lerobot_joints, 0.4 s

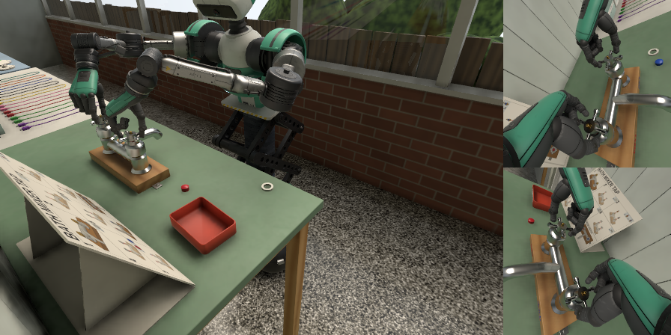R joints 106 39 -79 84 91 -68 2, 617 -91 1005, -1 -1 -100, 71 70 -1, 27, tips 15 17 124, 15 76 125, 6 43 74, -10 40 66, -21 39 60. L joints 100 37 -71 83 89 -71 -4, 618 88 1001, 0 0 -100, -66 75 0, 28, tips 15 -17 124, 15 -76 126, 6 -44 74, -10 -40 66, -21 -39 59. Torso joints 185. Base. Camera 943 839 1380, -61 -56 -56, -66 75 -4
{"right_j1.pos": 105.8, "right_j2.pos": 38.8, "right_j3.pos": -78.9, "right_j4.pos": 84.1, "right_j5.pos": 91.1, "right_j6.pos": -67.6, "right_j7.pos": 1.5, "right_grip.pos": 29, "right_thumb_x.pos": 14.7, "right_thumb_y.pos": 17.3, "right_thumb_z.pos": 124.3, "right_index_x.pos": 15.0, "right_index_y.pos": 76.1, "right_index_z.pos": 125.2, "right_middle_x.pos": 6.3, "right_middle_y.pos": 43.3, "right_middle_z.pos": 74.3, "right_ring_x.pos": -10.2, "right_ring_y.pos": 40.3, "right_ring_z.pos": 66.2, "right_little_x.pos": -21.3, "right_little_y.pos": 39.0, "right_little_z.pos": 59.7, "left_j1.pos": 99.6, "left_j2.pos": 37.3, "left_j3.pos": -70.8, "left_j4.pos": 82.8, "left_j5.pos": 88.6, "left_j6.pos": -70.7, "left_j7.pos": -3.7, "left_grip.pos": 29, "left_thumb_x.pos": 14.9, "left_thumb_y.pos": -17.3, "left_thumb_z.pos": 124.4, "left_index_x.pos": 15.0, "left_index_y.pos": -76.2, "left_index_z.pos": 125.5, "left_middle_x.pos": 5.8, "left_middle_y.pos": -43.8, "left_middle_z.pos": 74.1, "left_ring_x.pos": -10.0, "left_ring_y.pos": -40.1, "left_ring_z.pos": 66.1, "left_little_x.pos": -21.4, "left_little_y.pos": -39.4, "left_little_z.pos": 59.2, "t1.pos": 184.6, "forward.pos": 0.0, "left.pos": 0.0, "turn_left.pos": 0.0}

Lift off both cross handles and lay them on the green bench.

{"right_j1.pos": 105.2, "right_j2.pos": 39.2, "right_j3.pos": -79.0, "right_j4.pos": 84.7, "right_j5.pos": 90.6, "right_j6.pos": -66.9, "right_j7.pos": 1.7, "right_grip.pos": 26, "right_thumb_x.pos": 14.7, "right_thumb_y.pos": 20.3, "right_thumb_z.pos": 124.3, "right_index_x.pos": 15.0, "right_index_y.pos": 74.1, "right_index_z.pos": 125.2, "right_middle_x.pos": 6.3, "right_middle_y.pos": 43.3, "right_middle_z.pos": 73.5, "right_ring_x.pos": -10.2, "right_ring_y.pos": 40.4, "right_ring_z.pos": 66.2, "right_little_x.pos": -21.0, "right_little_y.pos": 38.9, "right_little_z.pos": 59.8, "left_j1.pos": 99.4, "left_j2.pos": 37.5, "left_j3.pos": -70.7, "left_j4.pos": 83.0, "left_j5.pos": 88.6, "left_j6.pos": -70.6, "left_j7.pos": -3.7, "left_grip.pos": 27, "left_thumb_x.pos": 14.9, "left_thumb_y.pos": -19.2, "left_thumb_z.pos": 124.4, "left_index_x.pos": 15.0, "left_index_y.pos": -73.3, "left_index_z.pos": 125.5, "left_middle_x.pos": 5.7, "left_middle_y.pos": -44.0, "left_middle_z.pos": 74.3, "left_ring_x.pos": -10.0, "left_ring_y.pos": -40.2, "left_ring_z.pos": 66.1, "left_little_x.pos": -20.9, "left_little_y.pos": -39.4, "left_little_z.pos": 59.8, "t1.pos": 184.7, "forward.pos": 0.0, "left.pos": 0.0, "turn_left.pos": 0.0}
